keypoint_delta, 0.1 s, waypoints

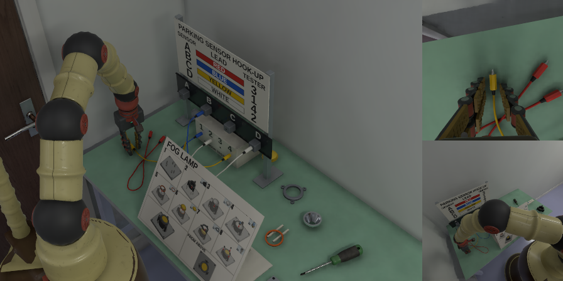R -344 1474 1526, -5 100 8, 84 0 54, 26. Camera 1496, -3 69 72, 100 4 0

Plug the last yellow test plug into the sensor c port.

R500503499522500515479500486
